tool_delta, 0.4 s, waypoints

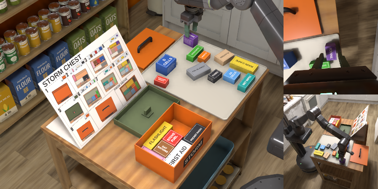R 184 1138 1526, 0 100 1, 68 -1 74, 47. Camera 1215, -3 71 70, 100 4 0

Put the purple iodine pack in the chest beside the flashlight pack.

R500500516500500500500
